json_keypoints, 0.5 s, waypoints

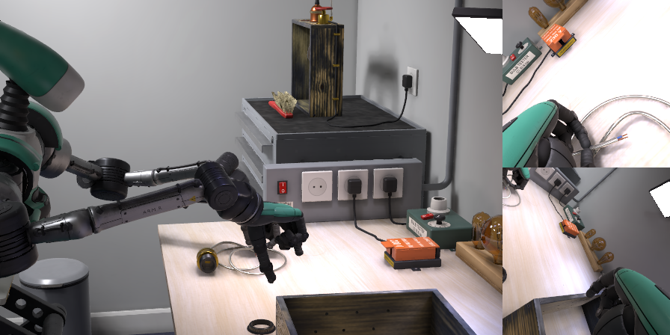R 578 -392 959, 33 1 -95, 69 68 25, 48, tips 15 4 125, 15 90 125, 7 43 74, -9 40 66, -21 39 59. L 635 177 780, -8 1 -100, -98 18 8, 0, tips 18 -38 107, 20 -52 109, 6 -45 63, -10 -44 55, -22 -42 51. Camera 309 -1719 1455, 15 96 -24, 99 -16 0
{"right": {"points": [538.5, -393.0, 1072.0, 554.2, -414.6, 950.2, 601.1, -368.8, 967.0], "thumb": [15.1, 3.8, 124.8], "index": [15.3, 89.5, 125.0], "middle": [6.5, 43.4, 74.2], "ring": [-9.5, 40.5, 66.0], "little": [-21.0, 39.1, 59.3]}, "left": {"points": [644.0, 175.5, 899.8, 625.1, 178.7, 780.9, 644.7, 175.0, 779.3], "thumb": [17.6, -37.5, 107.0], "index": [19.7, -51.6, 108.7], "middle": [6.4, -44.8, 62.7], "ring": [-9.9, -43.5, 55.3], "little": [-22.0, -41.8, 50.5]}}

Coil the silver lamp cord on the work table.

{"right": {"points": [538.7, -393.2, 1071.9, 554.5, -414.8, 950.1, 601.3, -368.9, 966.8], "thumb": [15.1, 3.5, 124.8], "index": [15.4, 89.3, 125.0], "middle": [6.6, 43.4, 74.3], "little": [-21.2, 39.1, 59.2]}, "left": {"points": [668.4, 169.1, 894.2, 649.9, 167.7, 775.2, 669.7, 169.3, 773.8], "thumb": [18.8, -49.5, 99.6], "index": [21.6, -40.0, 100.3], "middle": [6.4, -45.0, 63.1], "ring": [-10.1, -43.3, 55.4], "little": [-21.5, -41.9, 51.0]}}
